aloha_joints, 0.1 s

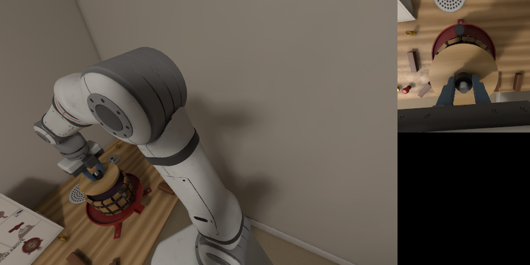R joints -39 18 105 0 57 0, 439 308 274, 0 -1 -100, 63 -78 0, 29. Torso joints 508. Base. Camera -3 112 765, 65 -34 -68, -46 -89 0
[-0.683, 0.312, 1.834, -0.002, 1.002, 0.004, 0.27, 0.508, 0.000, 0.000, 0.000]

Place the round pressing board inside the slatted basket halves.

[-0.683, 0.351, 1.875, -0.002, 0.921, 0.004, 0.00, 0.508, 0.000, 0.000, 0.000]
